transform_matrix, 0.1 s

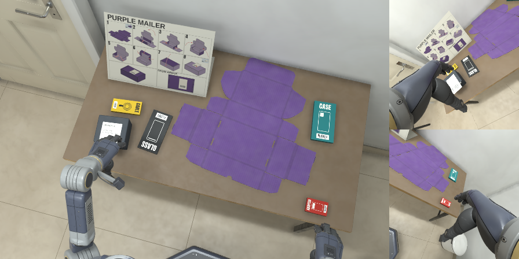R 343 -256 1050, 0 0 -100, 100 0 0, 96, tips 15 -12 123, 21 106 124, 4 106 125, -13 107 122, -28 104 102. L 391 412 1055, 0 0 -100, -100 0 0, 96, tips 15 12 123, 21 -106 124, 4 -106 125, -13 -107 122, -28 -104 102. Base. Camera 191 60 2279, 30 11 -95, 33 -94 -1
right matrix: 0.001 1.000 -0.002 0.343 1.000 -0.001 0.000 -0.256 0.000 -0.002 -1.000 1.050; gripper: 0.096; thumb: 0.015 -0.012 0.123; index: 0.021 0.106 0.124; middle: 0.004 0.106 0.125; ring: -0.013 0.107 0.122; little: -0.028 0.104 0.102
left matrix: 0.000 -1.000 -0.003 0.391 -1.000 0.000 0.000 0.412 0.000 0.003 -1.000 1.055; gripper: 0.096; thumb: 0.015 0.012 0.123; index: 0.021 -0.106 0.124; middle: 0.004 -0.106 0.125; ring: -0.013 -0.107 0.122; little: -0.028 -0.104 0.102
base: 0.000 0.000 0.000

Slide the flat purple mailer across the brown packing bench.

right matrix: 0.002 1.000 -0.001 0.342 1.000 -0.002 0.000 -0.256 0.000 -0.001 -1.000 1.025
left matrix: 0.000 -1.000 -0.001 0.391 -1.000 0.000 0.000 0.412 0.000 0.001 -1.000 1.030
